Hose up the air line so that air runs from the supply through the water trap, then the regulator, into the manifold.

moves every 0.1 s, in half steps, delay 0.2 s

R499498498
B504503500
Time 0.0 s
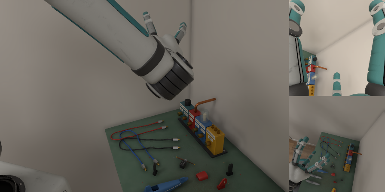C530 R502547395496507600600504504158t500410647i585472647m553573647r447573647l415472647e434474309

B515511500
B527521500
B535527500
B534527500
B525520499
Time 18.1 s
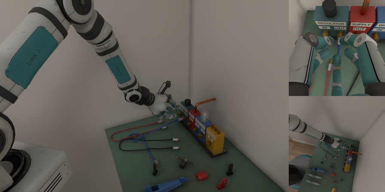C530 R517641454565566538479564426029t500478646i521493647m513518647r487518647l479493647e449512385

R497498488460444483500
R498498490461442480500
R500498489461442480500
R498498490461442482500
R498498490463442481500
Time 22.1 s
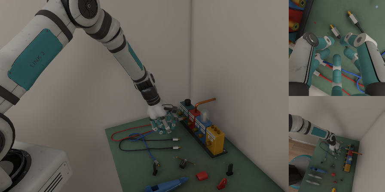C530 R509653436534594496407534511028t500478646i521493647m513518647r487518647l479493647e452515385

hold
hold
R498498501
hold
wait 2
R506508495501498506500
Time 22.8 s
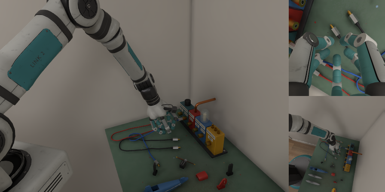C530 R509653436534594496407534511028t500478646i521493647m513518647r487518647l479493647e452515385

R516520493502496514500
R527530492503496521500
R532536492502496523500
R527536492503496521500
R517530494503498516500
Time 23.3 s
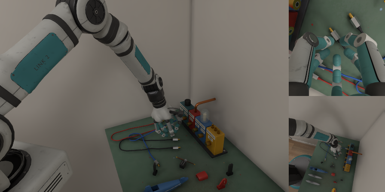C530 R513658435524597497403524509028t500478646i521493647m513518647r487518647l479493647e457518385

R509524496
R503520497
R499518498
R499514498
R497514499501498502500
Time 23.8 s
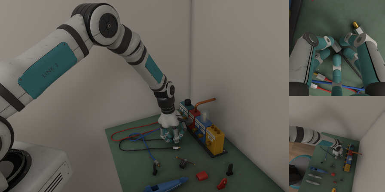C530 R516666434514599499401514508029t500478647i521493647m513518647r487518647l479493647e463527384

Ri498501500m499499501r501499501l502501500
R501510497499500498500t500501500i495502500m497498501r502498501l505502500
R503508497t500501500i495502500m497498501r503497501l506502500
R503506497i494502500m497497501l506502500
R505502496501500497500i494502499m497497500r503497500l506502499
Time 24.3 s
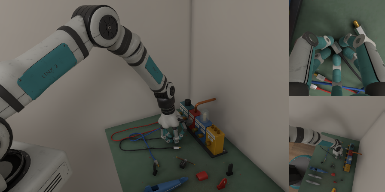C530 R516666435514599499401514508025t500477647i518494647m512515646r488516646l481494647e464528385

R505500496i494502499m499500500r503496500l506502499
R505498496m500501500r500500499l506502500
R501494497498500496500t500509496i489503494m493491494r506491494l510503494
R499490498499500492500t500516492i479506485m487481487r513482486l521506485
R497482497498500486500t500521488i471509477m482475479r517476479l528509476
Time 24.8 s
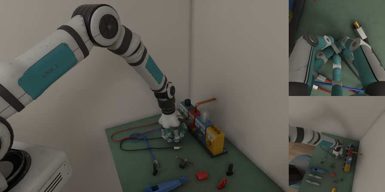C530 R517666434515599499401515508022t500477647i514496648m510515647r490514647l487496648e464527384

R497480497497500479500t500514491r517478480
R497484499499500483500t500513492m483479481r517480481l526511479
R498490501500500489500i473510478r517480482
Rl525511479
hold
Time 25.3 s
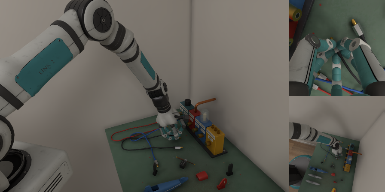C530 R517663434529596497404529507012t500484644i511496646m509511645r492510645l490496646e459523385

hold
hold
hold
hold
R490484493501500502500i473511478m482479480l525512479
R483470492502500504500
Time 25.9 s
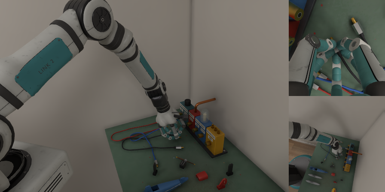C530 R517662435529596497405529507012t500484644i511496646m509511645r492510645l490496646e459523385

R489460494500502511500
R497468499502502519500r518480481
R505504502503500521500
R508542503503500516500
R507550501t500512493l524512480
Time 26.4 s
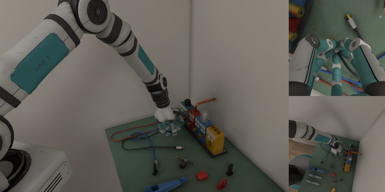C530 R515656434522598498403522509012t500484644i511496646m509511645r492510645l490496646e459518383

R502536499500500504500
R499516498
hold
R499500498t500515491i473509480m483478481r516479482l526509480
hold
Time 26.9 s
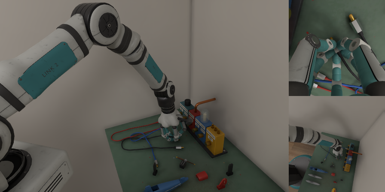C530 R516665434514599499401514508012t500485644i511496646m509511645r492510645l490496646e463526384

hold
Rt500510494i481507486m488485487r512485487l518507486
Rt500501499i497502496m497497496r503497497l502502496
Rt500494502i508498500m503506501r496506501l491498501
Rt500493503i510497501m504507502r496508502l489498502
Rt500493504i510497502m504507502r496508502l489497503
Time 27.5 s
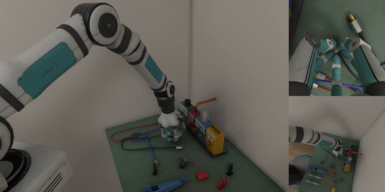C530 R516665434514599499401514508013t500484644i512496646m509511645r491511645l489495645e463526384

Rt500496502i505499501r498504501l495499501
R499498498t500499500i501500500m501501500r499501500l499500500
R499496498t500501499
R499484498
R497468499501500497500
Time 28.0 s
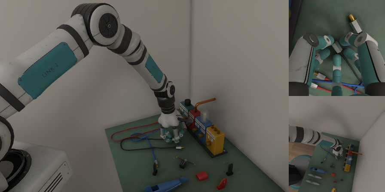C530 R516666434514599499401514508030t500477647i522493646m513519647r487518647l478493647e463527384

R487458499500500489500
R476456500499500483500
R470462500499500478500
R471472500498500477500
R477482502498500481500
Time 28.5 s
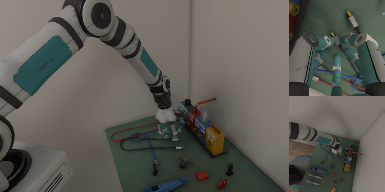C530 R514658435520598499402520508029t500478646i521493646m514518647r487518647l478493647e459519383

R483488501499500487500
R493494499
R499496498
hold
hold
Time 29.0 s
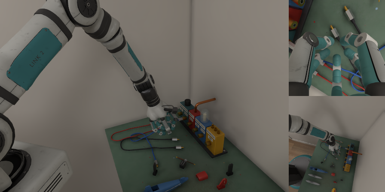C530 R509653435534594498406534508029t500478646i521493646m514518647r487518647l478493647e452514385

R505508498500502504500
R514518498501504513500
R524530496503506521500
R527536497504508523500
R524536496503506521500
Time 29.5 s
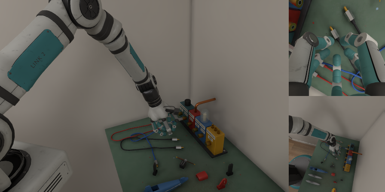C530 R510655435530595497405530510029t500478646i521493646m514518647r487518647l478493647e454516385

R517530499503504516500
R508524499502502510500
R504520498
R501518497
R499516498
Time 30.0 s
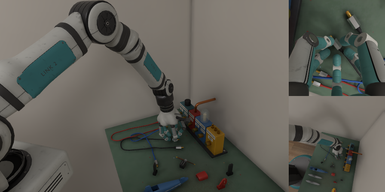C530 R515664435514599498402514515029t500478646i521493646m514518647r487518647l478493647e463526384

R497514497
Rt500501500i499500500m499499500r501499500l502500500
R499510498499500498500t500501500i496501500m497498501r503498501l506501500
R501508497498500496500t500501500i496501500r503498501
R503504497i495502500m497498501r502498501l506502500
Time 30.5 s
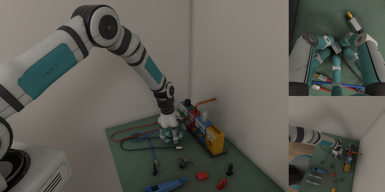C530 R515667435514599498402514515028t500477647i521493646m513517646r487517646l479493647e463528385

R505502496i495502500m497497501r503497501l506502500
R505500496i495502500m498499500r503496500l506502499
R504498494i495502500m500501500r500499500l506502499
R502494495500500496500i495502499r500500499l501501499
R498488496500500489500t500509496i490503494m493490494r507490494l511504493
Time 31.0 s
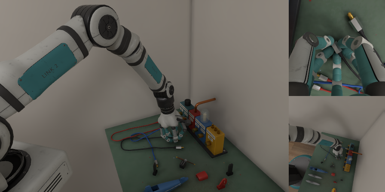C530 R516666435515599498402515515022t500477647i515495647m510514647r490514647l487495647e463528385

R497480499498500481500t500516492i480506486m486480487r514481486l522507485
R497476499496500477500t500520488i473508478m482475479r519475479l529509478
R497484499497500484500
Rt500511493m483480481
Rt500510494
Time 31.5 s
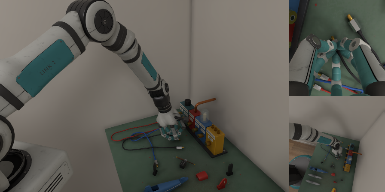C530 R516663434526596496405526514008t500488642i510496645m509509645r492508645l491496645e460524385

Ri475509481
R499498498
hold
hold
R499490498500498496500
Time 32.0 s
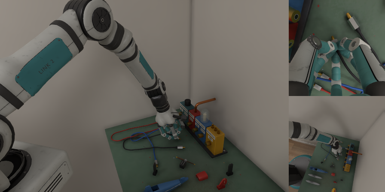C530 R516662435529596496405529514006t500490641i510495645m509508645r492507645l491496645e459523386

R499480498500492489500
R498466501499486483500
R496458502499482478500
R498458505499480474500
R501466506500478471500
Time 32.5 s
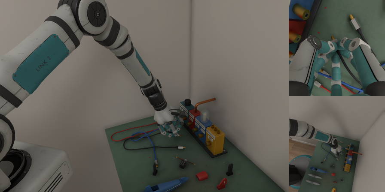C530 R516657435538593498408538507006t500490641i510495645m509508645r492507645l491496645e457520386

R500478511502476471500
R503488512503476472500
R505496515503478472500
R506500517505478472500
R507510516506478473500
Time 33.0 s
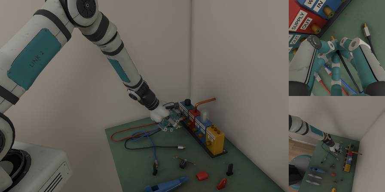C530 R517651438559580509420560490006t500490641i510495645m509508645r492507645l491496645e451514386

R508518514506478475500
R509524511506482480500
R510528507504488485500
R508520503503492492500
hold
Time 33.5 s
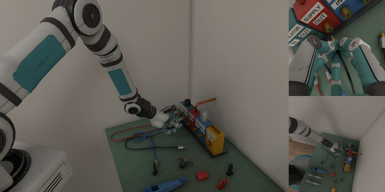C530 R520655442572566524437576480006t500490641i510495645m509508644r492507645l491496645e452521390

R501498497
hold
R501498497
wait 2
R503498497
hold
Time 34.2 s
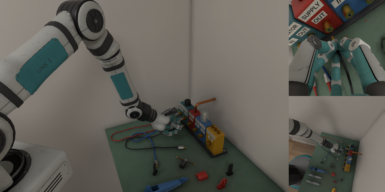C530 R521657443573564526440577480006t500490641i510495645m509508644r492507645l491496645e453524391

hold
hold
R511498504500500496500
R520498506501500493500
R520500506502498495500
R517498503
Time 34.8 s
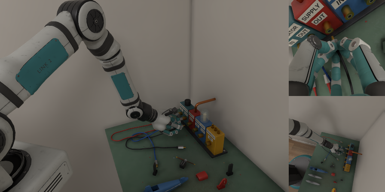C530 R522657443573563526441578480006t500490641i510495645m509508644r492507645l491496645e453525391

R514498502
R515496504
R520496506m482481482
R526494508
R529492511
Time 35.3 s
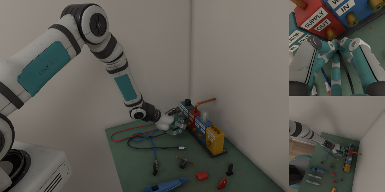C530 R526657444574561527442579479006t500490641i510496645m509508644r492507645l491496645e455527391

R534492511
R534492511
hold
hold
hold
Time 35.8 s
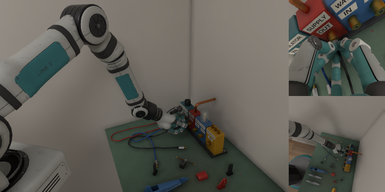C530 R528657445574562527442578479006t500491641i510496645m509509645r492508645l491497645e456527390

R513496505
R505498502
R497498499
R492498497
R494498496
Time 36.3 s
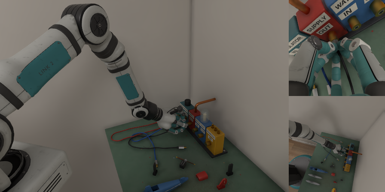C530 R527657445574562527442579479006t500491641i510496645m509508645r492508644l491497645e456527390

hold
Ri475509480
hold
Ri475509481
R497498497t500504497i483507487m487487488r513488488l518507486
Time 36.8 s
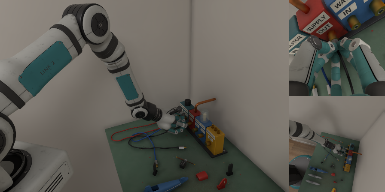C530 R527657445574561527443579480005t500490641i510496645m509507645r492506644l491496645e456527390

R499498498t500495502i498502496m496500497r503501497l502501496
Rt500489505i509498501m503509502r496510502l490497501
Rt500489505i511498502m503511502r495512503l488497502
Ri511497502m503511502r495512503l488497502
R497494497i505499501m502505501r498505501l494499501
R491480495500502500500m501501500r500501500l498500500
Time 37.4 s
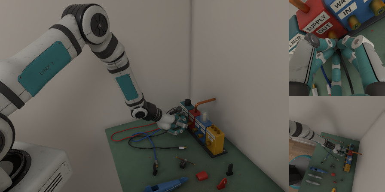C530 R527657445574561527443579480020t500481645i517494645m511514646r489514645l484494646e455527390

R486458493499502503500i499500500m500499500
R477432488499504507500l501500500
R471420480499508512500r500499500
R472442467496514521500
R479474457493520529500
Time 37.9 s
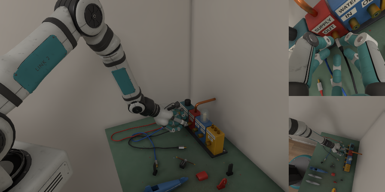C530 R523646443573563525440577481029t500478647i521493646m513518647r487518646l479493647e451514386

R486494454493522534500
R487500456495522533500
R487500457494520531500
R486500460493520529500
R485512461495520528500
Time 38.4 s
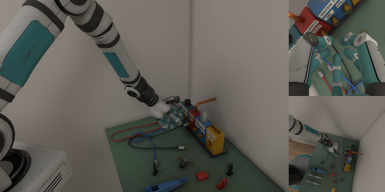C530 R518642433559580512421560489028t500478647i521493646m513518647r487518646l479493646e450506380

R482536455495518528500
R484552459496516526500
R489548470497510517500
R492534482500506509500
R494516492
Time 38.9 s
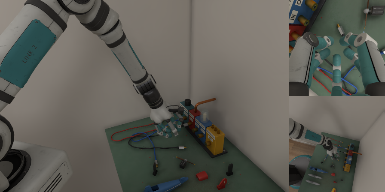C530 R514649423538593500408538501028t500478647i521493646m513518647r487518646l479493646e454507377

R498504496500500500500
R499498498
hold
R504502498499500503500
R513510499500502509500
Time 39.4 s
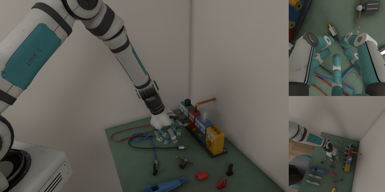C530 R512654420535594498406535503028t500478647i521493646m513518647r487518646l479493646e456509378

R524522500500504515500
R532532499501504522500
R532536499502504523500
R527534501503504521500
R517528499503502512500
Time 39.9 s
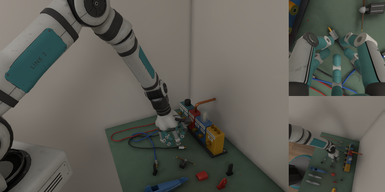C530 R518659421522597497403523505028t500478647i521493646m513518647r487518646l479493646e463517378

R508522499502500505500
R501518497501500502500
R499516498
R499514498t500501500
R497512499
